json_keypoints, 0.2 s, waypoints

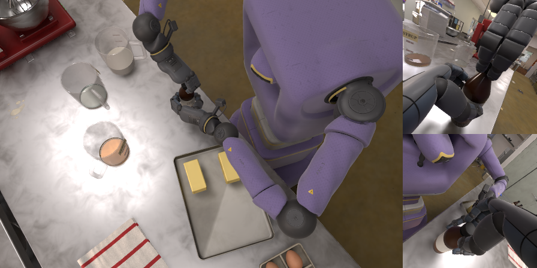R 455 -4 168, -1 3 -100, -49 87 4, 33, tips 17 16 105, 26 64 107, 7 64 107. L 455 5 95, -15 -89 -44, -98 17 -1, 41, tips 17 -13 106, 26 -69 107, 7 -69 107. Camera 521 456 966, -8 -34 -94, -96 29 -2
{"right": {"points": [456.3, -8.0, 288.1, 467.5, -26.8, 167.2, 441.6, 19.1, 169.1], "thumb": [17.1, 15.7, 105.5], "index": [26.3, 64.1, 106.6], "middle": [7.2, 64.1, 106.6]}, "left": {"points": [472.9, 111.4, 147.4, 424.9, 10.4, 94.2, 484.8, -0.2, 95.0], "thumb": [16.9, -12.9, 105.6], "index": [26.3, -69.3, 106.6], "middle": [7.2, -69.4, 106.6]}}

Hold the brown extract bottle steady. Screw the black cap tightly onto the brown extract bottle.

{"right": {"points": [455.8, -8.1, 288.2, 468.0, -27.9, 167.3, 440.7, 20.1, 169.3], "thumb": [17.2, 13.6, 105.5], "index": [26.3, 65.2, 106.6], "middle": [7.2, 65.2, 106.6]}, "left": {"points": [472.7, 111.8, 147.3, 432.1, 9.4, 94.3, 477.6, 1.5, 94.9], "thumb": [21.4, -50.7, 92.6], "index": [26.3, -42.4, 97.4], "middle": [7.2, -53.9, 103.3]}}
